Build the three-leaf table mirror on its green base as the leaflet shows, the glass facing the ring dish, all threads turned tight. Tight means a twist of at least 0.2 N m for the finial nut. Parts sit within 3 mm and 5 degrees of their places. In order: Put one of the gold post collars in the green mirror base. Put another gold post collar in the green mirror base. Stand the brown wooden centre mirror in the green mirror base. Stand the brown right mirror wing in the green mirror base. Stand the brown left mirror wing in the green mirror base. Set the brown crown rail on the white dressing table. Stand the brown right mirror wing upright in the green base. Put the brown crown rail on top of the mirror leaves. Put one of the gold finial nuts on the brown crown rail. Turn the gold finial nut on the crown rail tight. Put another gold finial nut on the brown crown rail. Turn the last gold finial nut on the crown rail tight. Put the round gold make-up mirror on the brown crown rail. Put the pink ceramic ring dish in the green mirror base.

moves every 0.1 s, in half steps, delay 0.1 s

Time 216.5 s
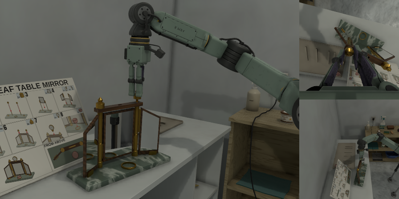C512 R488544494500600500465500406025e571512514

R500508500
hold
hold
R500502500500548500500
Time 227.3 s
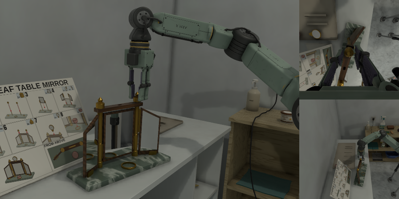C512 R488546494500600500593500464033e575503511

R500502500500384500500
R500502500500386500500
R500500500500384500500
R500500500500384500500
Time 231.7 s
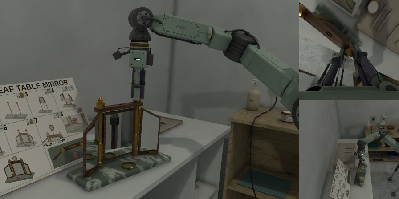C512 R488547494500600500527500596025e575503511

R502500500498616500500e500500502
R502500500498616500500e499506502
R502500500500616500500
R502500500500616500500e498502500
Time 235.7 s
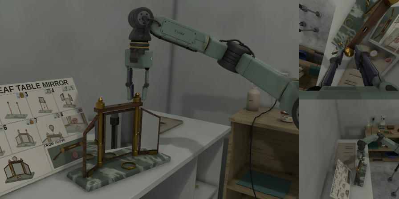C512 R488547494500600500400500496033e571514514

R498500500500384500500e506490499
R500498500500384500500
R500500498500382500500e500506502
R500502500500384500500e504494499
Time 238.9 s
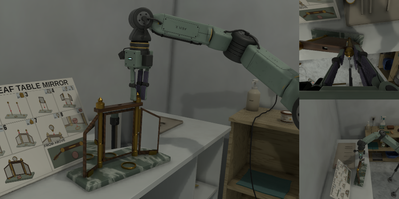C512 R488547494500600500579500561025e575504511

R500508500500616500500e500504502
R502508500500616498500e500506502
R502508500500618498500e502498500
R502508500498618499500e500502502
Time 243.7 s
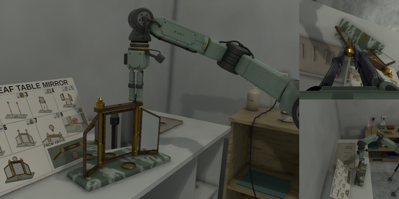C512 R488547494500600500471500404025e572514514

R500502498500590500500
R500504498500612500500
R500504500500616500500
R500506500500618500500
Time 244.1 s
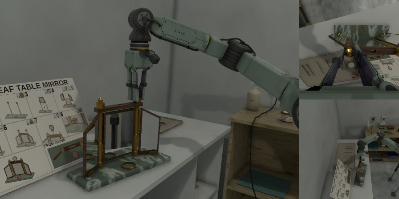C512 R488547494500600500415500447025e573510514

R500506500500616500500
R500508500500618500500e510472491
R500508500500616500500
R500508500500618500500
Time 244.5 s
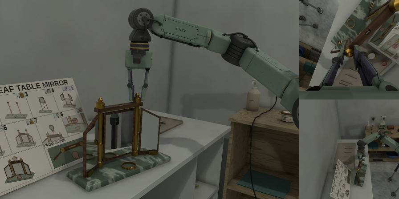C512 R488547494500600500404500528025e575505512

R500508500500616500500e502498501
R500508500500616500500e502502501
R500508500500616500500e499510504
R500508502500618500500e500504502
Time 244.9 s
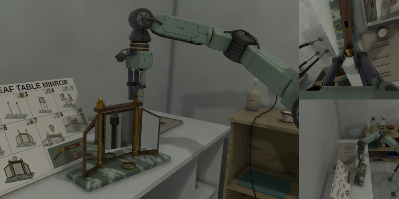C512 R488547494500600500455500589025e575504511

R500508502500618500500e502498501
R500508500500616500500e500502502
R502508500500616498500e500500500
R502508500500618498500e501508504
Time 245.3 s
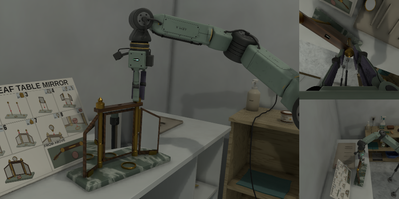C512 R488547494500600500536500593025e575503511

R502508500500620498500e500504502
R502508500500618498500e499506502
R502506500500616498500e499504502
R502506500500618498500
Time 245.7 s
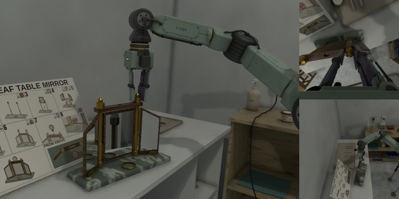C512 R488548494500600500594500535025e575504512

R501504498500618498500e500502500
R501504498500620500500e500502500
R500504500500622500500
R502502500498622499500e504484493
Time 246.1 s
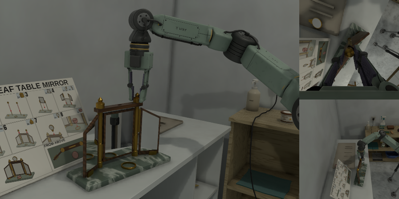C512 R488548494499600500589501455025e576503511

R500502498498612499500e498500499
R500502498500572498500
R500500500500532500500
hold
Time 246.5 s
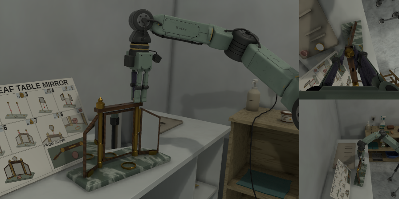C512 R488548494500600500554501416025e576502511

hold
R501500498500500498510
R501500498500500498508
hold
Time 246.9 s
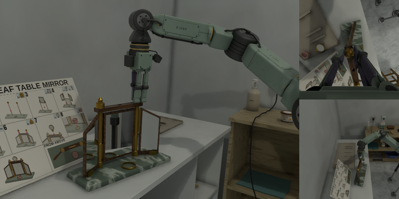C512 R488548493500600500553500415031e576502511

hold
R500500502500492500500
R500496502500452500500
R500494500500406500500
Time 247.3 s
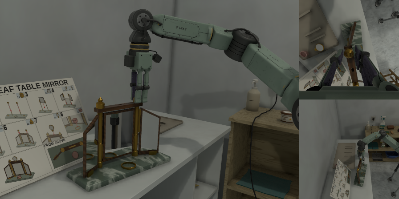C512 R489548494500600500563500423033e576503511

R498496500500380500500
R498498500500376500500e491536512
R500500500500376500500
R500502500500374500500
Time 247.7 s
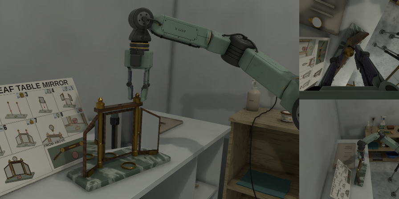C512 R488547494500600500600500499033e574509513

R500500500500376500500
R500500500500384500483
R500500500500424500500
R500500500500468500500
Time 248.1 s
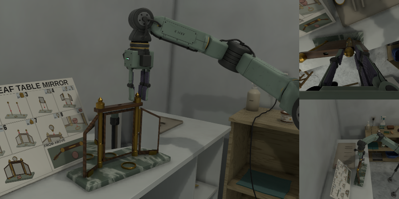C512 R488547494500600500573500568028e572513514

hold
hold
hold
R500500500500510500500
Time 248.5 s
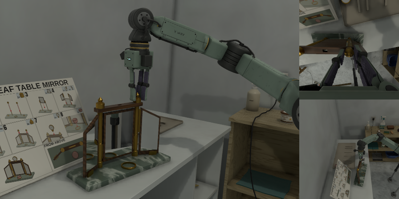C512 R488547494500600500571500570025e572513514

R500504500500550500500
R502508500500596500500
R502508500500622500500
R500506500500626498500
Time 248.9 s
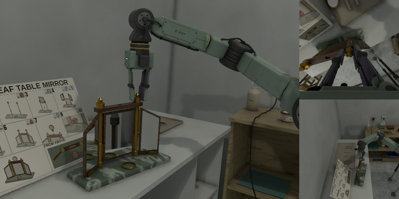C512 R488548494499600500597501523025e574510514

R500504500499630496500e506478492
R501504498500628498500
R500502500500628500500
R502502500500616500500
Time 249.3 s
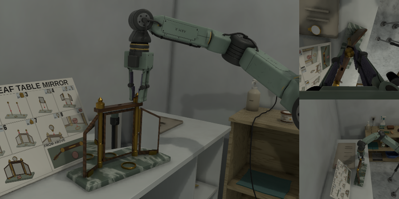C512 R488548494499600500579501438025e575505512

R502500500500578498500
R500500498
hold
hold
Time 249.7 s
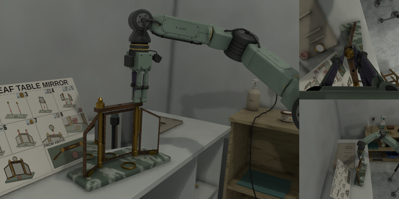C512 R488548494501600500554500416025e575502511

R500500498500502502514
hold
hold
hold
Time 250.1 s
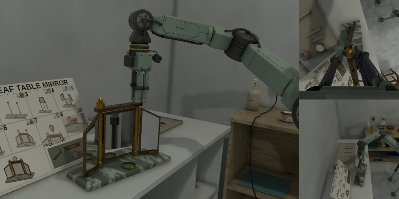C512 R488548494500600500553500415039e576502511

hold
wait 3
R500486500
R498470500498498500500
R495452505495494503500
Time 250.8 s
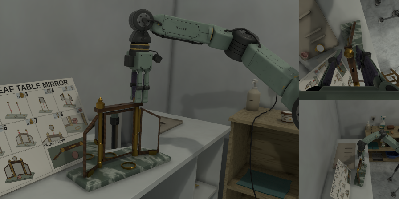C512 R488546494500600500553500415039e576501510

R488446511492486508537
R478448522490472517500
R468456532487458526500
R462474548489448531500
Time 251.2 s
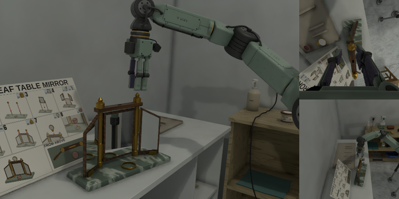C512 R485536497492599493565500424048e576502511

R456490560492440537500
R456508568503438538500
R456522574517438537500
R458538574531440534500
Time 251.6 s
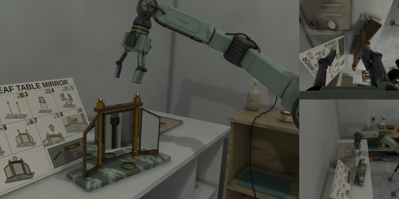C512 R477535509473595483589518457076e577511516

R458554574540438530500
R460572567549438524500
R461586561557436517500e504550518
R461596546560434511500
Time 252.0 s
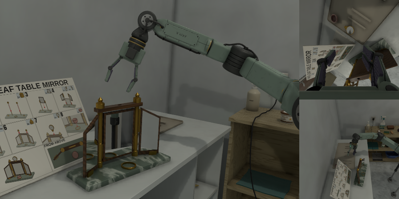C512 R468547524460592495591540508076e578520520

R462602531561430506500
R462606515560428502500
R464612502559426498500
R465606490553428498500
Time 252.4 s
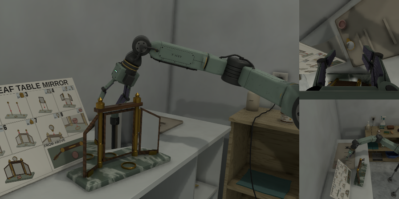C512 R460568530455588512571527565076e577529521

R467594483544434496500
R475572481532450497500
R484550483520464497500
R492526492510482500500
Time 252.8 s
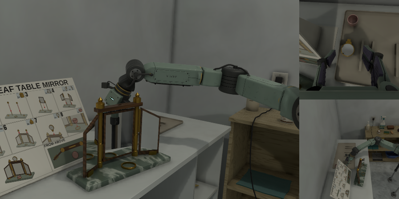C512 R454585527451586517537503593076e574536521

hold
hold
R502500500500500500500
R500502500
R496508501
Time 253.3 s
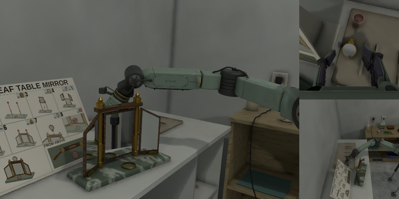C512 R453587526450585516532500595076e574537521

R492518502
R489528505
R487534505
R486532503
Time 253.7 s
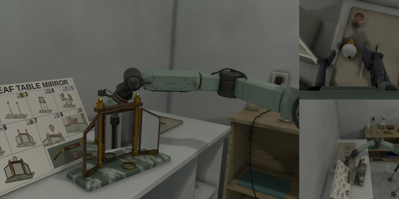C512 R452591527450585516532500595076e572539520

R488528503502500500500
R492520502
R494514501500500500468
R496508501
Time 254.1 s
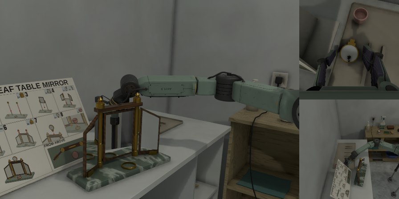C512 R449597528450585517532500595076e570542519

hold
R500500500
hold
hold
